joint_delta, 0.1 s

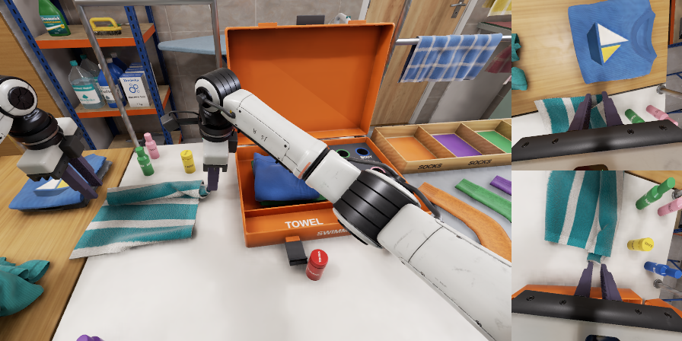R joints 69 -8 -50 56 -134 96 -44, 581 64 851, 15 16 -97, 99 3 16, 18. L joints 57 38 -33 77 52 -105 -72, 582 354 854, 16 -1 -99, 99 2 16, 26. Torso joints 292. Base. Head -5 42. Camera 153 -7 1268, 74 -7 -67, -9 -100 0

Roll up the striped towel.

R496507509520511510509504 L504508500510518486508505 B500500500
